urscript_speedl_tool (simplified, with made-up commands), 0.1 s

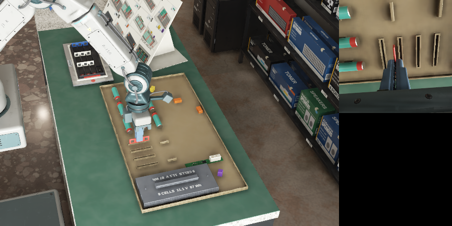R -54 1051 1106, 1 100 0, 30 0 -95, 2. Base. Camera 1105, 2 65 76, 100 -4 0

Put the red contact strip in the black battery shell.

speedl(in_tool([-0.044, -0.207, -0.044, 0.00, 0.00, 0.00]), a=5)
rq_move(255)
set_base([0.000, 0.000, 0.00])
